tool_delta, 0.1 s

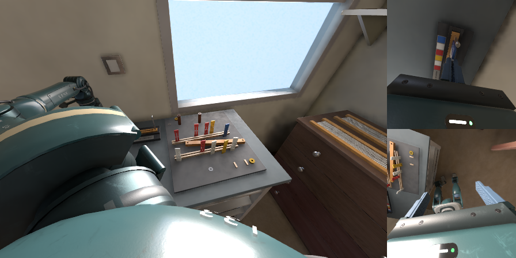R 363 76 56, 0 100 0, 68 0 -73, 110. L -475 424 507, -1 100 -1, -21 0 98, 3. Base. Head 47 42. Camera 549, 0 67 74, 100 0 0

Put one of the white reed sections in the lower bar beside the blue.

L500500505500500500497 B500500500
